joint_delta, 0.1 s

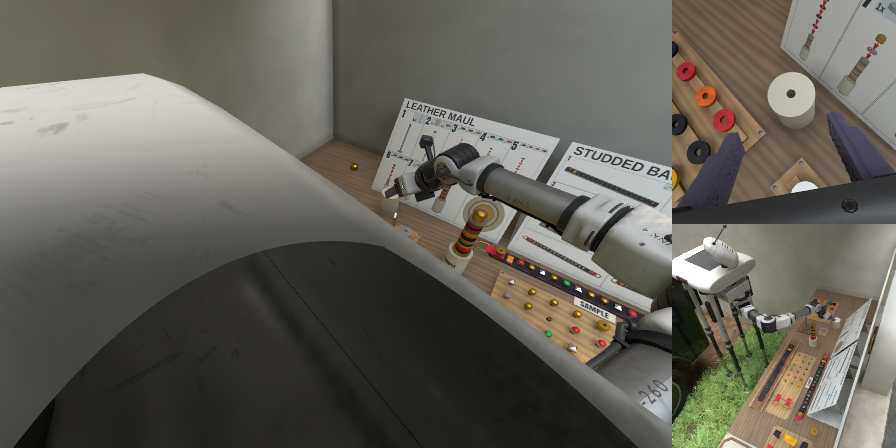R joints 21 103 -97 102 -86 41 12, 725 386 908, 20 61 -77, 95 -32 0, 72. Torso joints 576. Base. Head 50 46. Camera 222 62 1368, 44 53 -72, 77 -64 0

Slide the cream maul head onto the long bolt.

R449513448497320447754500
